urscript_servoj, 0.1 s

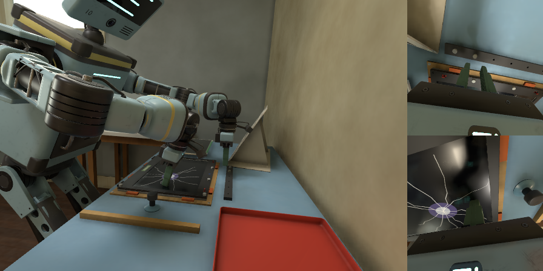R joints 101 32 -93 100 89 -87 68, 427 -126 24, -26 0 -97, 1 -100 0, 0. L joints 101 12 -81 62 74 -88 50, 606 75 47, 1 0 -100, 1 -100 0, 24. Torso joints 409. Base. Camera 624 -767 311, -13 97 -19, 99 14 5
servoj([1.7641, 0.5531, -1.6175, 1.7528, 1.5562, -1.5233, 1.1905]) # right
rq_move(255) # right
servoj([1.7631, 0.2020, -1.4089, 1.0825, 1.2851, -1.5328, 0.8711]) # left
rq_move(199) # left
set_torso([0.409])
set_base([0.000, 0.000, 0.0000])

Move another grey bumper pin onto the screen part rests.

servoj([1.7510, 0.5510, -1.6267, 1.7408, 1.5451, -1.5111, 1.1832]) # right
rq_move(254) # right
servoj([1.7495, 0.2705, -1.4333, 1.2938, 1.2909, -1.5497, 1.0147]) # left
set_torso([0.408])
set_base([0.000, 0.000, -0.0001])
